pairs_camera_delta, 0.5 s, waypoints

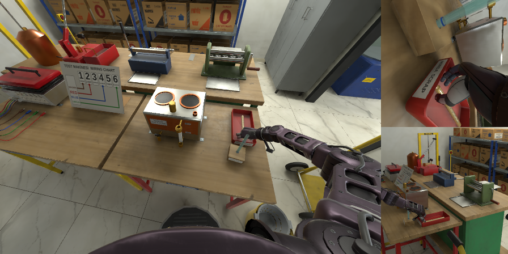R 312 60 752, 9 18 98, -98 -15 12, 27, tips 12 20 104, 20 61 105, 5 59 105, -9 34 52, -18 33 47. Base. Camera 651, 0 -61 -79

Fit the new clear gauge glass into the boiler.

position x=+0 y=-14 z=-18 grip=-1 thumb thumb_x=+0 thumb_y=+0 thumb_z=+0 index index_x=+0 index_y=-2 index_z=+0 middle middle_x=+0 middle_y=+0 middle_z=+0 ring ring_x=+0 ring_y=+0 ring_z=+2 little little_x=+0 little_y=+0 little_z=+1 | base forward=+0 left=+0 turn_left=+0.0
